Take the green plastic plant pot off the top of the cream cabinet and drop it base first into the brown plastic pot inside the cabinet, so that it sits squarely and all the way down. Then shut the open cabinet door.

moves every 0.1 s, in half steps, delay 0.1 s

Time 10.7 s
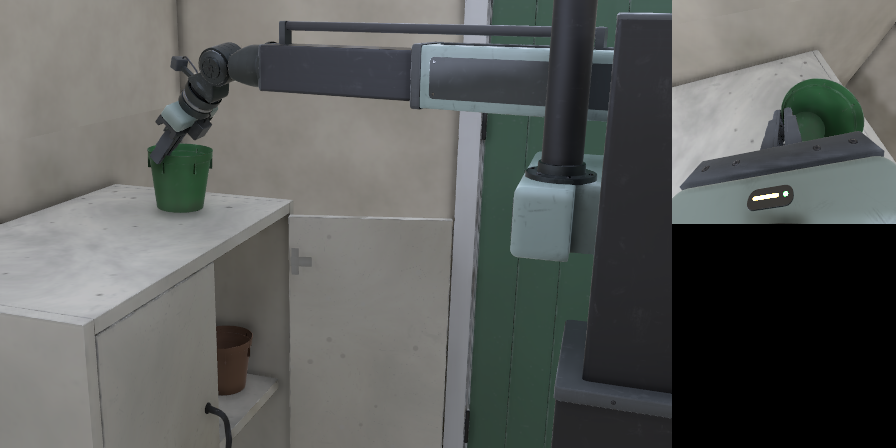C516 R413573635443568546548483586005e476527591

R565464474511506514500
R583480475506510508500
R596494479501512501500
R602502479500514497500
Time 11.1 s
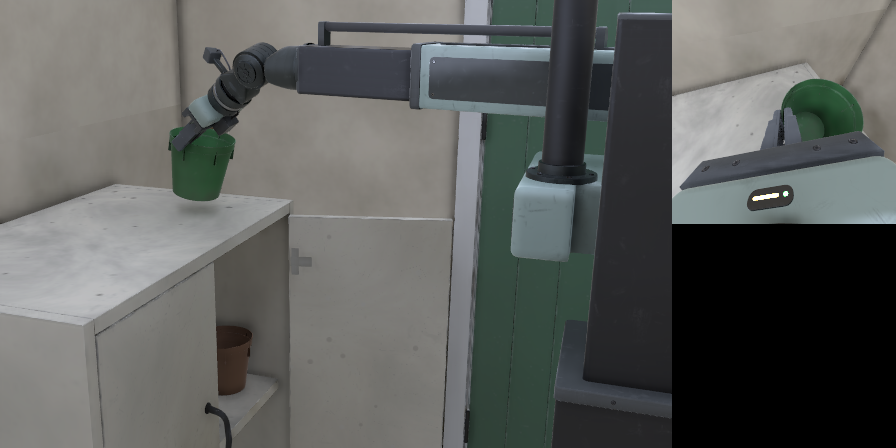C516 R429567629439559553554482582005e494527580

R606504478500516497500
R607506479497514497500
R607510479496512496500
R603512478496512496500
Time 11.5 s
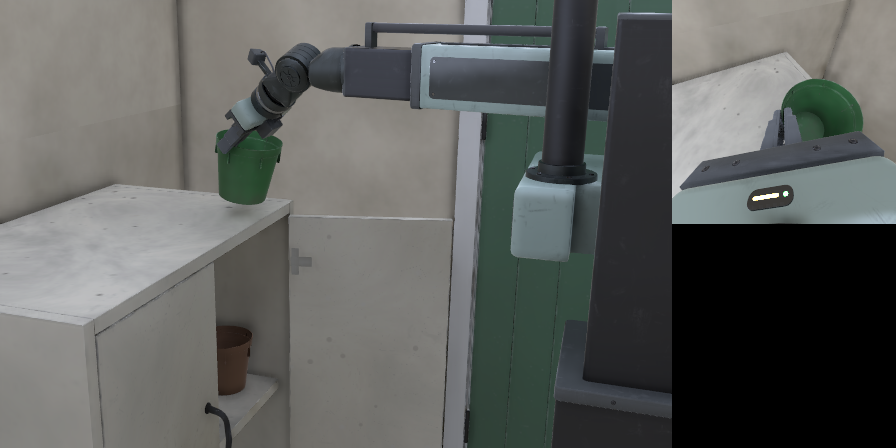C516 R452568625446561558562482576005e512527572

R597512478494512494500
R587512479494510494500
R568512485496506493500
R544508490497504494500
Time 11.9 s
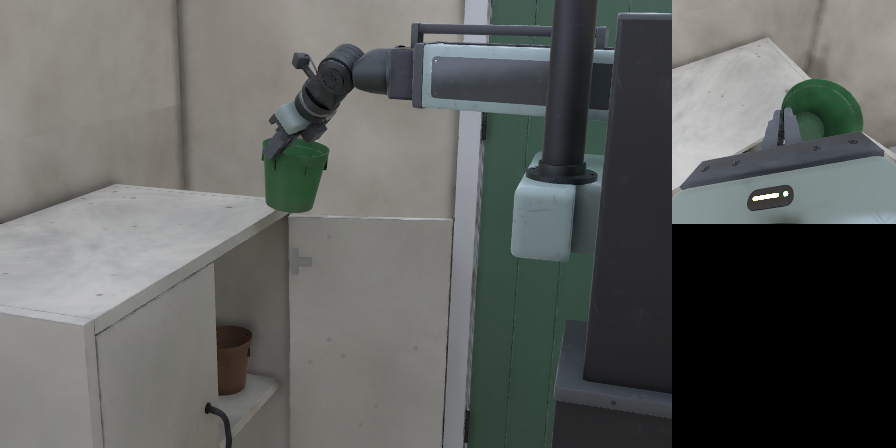C516 R472570620452564560567483572005e527527567

R521504496
hold
hold
hold
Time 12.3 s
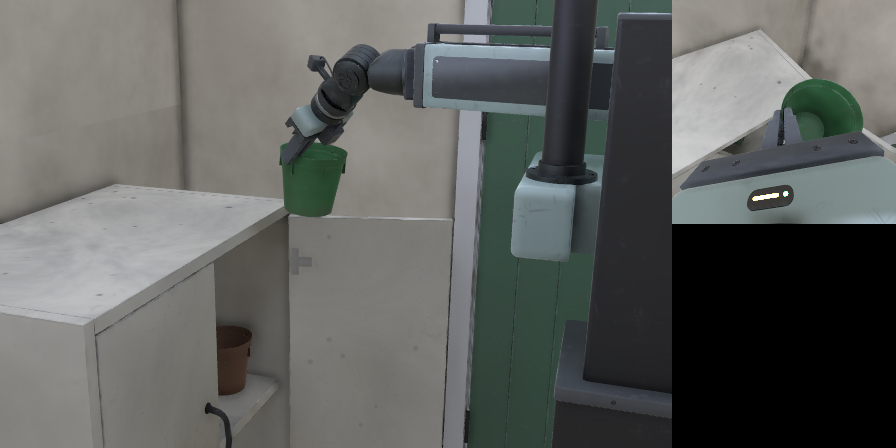C516 R476571619454566560568482571005e529527566

R500500500
R500502500
R500508500e500510500
R500518500e501520499
R500526500e501528499
